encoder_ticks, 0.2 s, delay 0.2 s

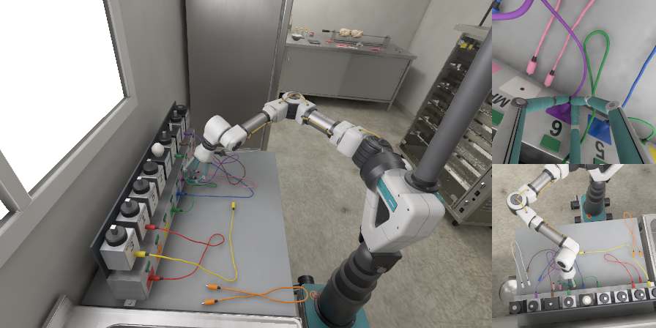R joints 104 53 -103 104 74 -68 -35, 725 -276 45, 39 2 -92, -1 100 1, 4, tips 0 -17 199, 3 -2 199, -2 4 200. Torso joints 274. Base. Camera 534 520 781, -4 -79 -61, -100 -2 9
3228,2647,878,3230,2892,1277,1646,4,0,-17,199,3,-2,199,-2,4,200,274,0,0,2048

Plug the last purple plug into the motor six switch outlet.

3229,2653,878,3237,2891,1278,1646,7,0,-9,196,-10,-5,194,9,-5,194,273,0,0,2048
